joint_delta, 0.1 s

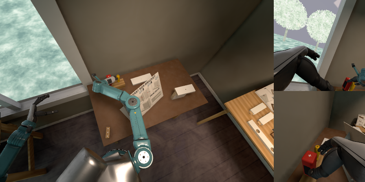R joints 94 18 -92 61 -141 92 -32, 712 -247 984, 58 -1 -81, -2 -100 0, 63, tips 15 8 124, 21 86 125, 4 86 125. L joints 61 60 -44 120 51 -33 94, 562 151 1151, 30 -88 -38, -95 -22 -23, 96, tips 15 10 123, 21 -103 125, 4 -104 125. Torso joints 284. Base. Camera 119 -169 1910, 39 -24 -89, -40 -91 7

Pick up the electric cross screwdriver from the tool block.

R482468494425493456487491t500508500i500494500m500496500 L500500500500501501500500i500500500m501500500 B500500500
